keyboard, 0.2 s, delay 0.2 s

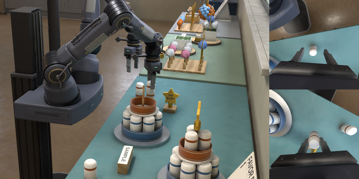R 99 642 1725, 0 100 0, -25 -1 97, 40. L 9 621 1915, 0 100 0, 48 0 88, 69. Base. Camera 781, 1 36 93, 100 -3 0

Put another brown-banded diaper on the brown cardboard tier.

R> d7 r25 s37 e3 x5 L> d12 f13 s8 q2
